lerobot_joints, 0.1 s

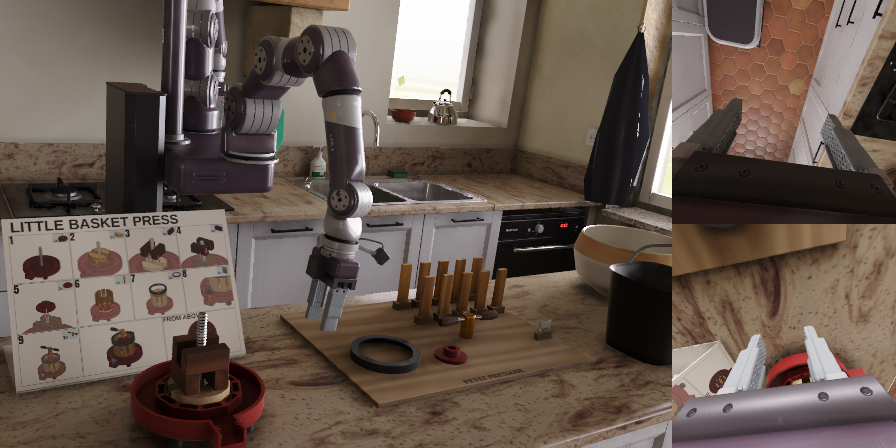R joints 87 47 21 94 -26 21 118, 48 -584 138, -16 0 -99, 0 -100 0, 47. L joints 60 -7 25 123 0 39 -60, 190 415 353, 0 0 -100, 0 100 0, 94. Torso joints 993. Base. Camera -545 -1574 623, 50 82 -26, 86 -50 10
{"right_j1.pos": 86.6, "right_j2.pos": 46.5, "right_j3.pos": 20.7, "right_j4.pos": 94.0, "right_j5.pos": -25.9, "right_j6.pos": 21.0, "right_j7.pos": 117.9, "right_grip.pos": 50, "left_j1.pos": 60.1, "left_j2.pos": -6.5, "left_j3.pos": 24.7, "left_j4.pos": 122.7, "left_j5.pos": 0.0, "left_j6.pos": 39.2, "left_j7.pos": -60.1, "left_grip.pos": 100, "t1.pos": 992.7, "forward.pos": 0.0, "left.pos": 0.0, "turn_left.pos": 0.0}

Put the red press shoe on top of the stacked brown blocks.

{"right_j1.pos": 79.4, "right_j2.pos": 49.0, "right_j3.pos": 19.8, "right_j4.pos": 91.8, "right_j5.pos": -18.4, "right_j6.pos": 22.0, "right_j7.pos": 117.8, "right_grip.pos": 50, "left_j1.pos": 60.1, "left_j2.pos": -6.5, "left_j3.pos": 24.7, "left_j4.pos": 122.7, "left_j5.pos": 0.0, "left_j6.pos": 39.2, "left_j7.pos": -60.1, "left_grip.pos": 100, "t1.pos": 992.7, "forward.pos": -0.1, "left.pos": 0.0, "turn_left.pos": 0.0}
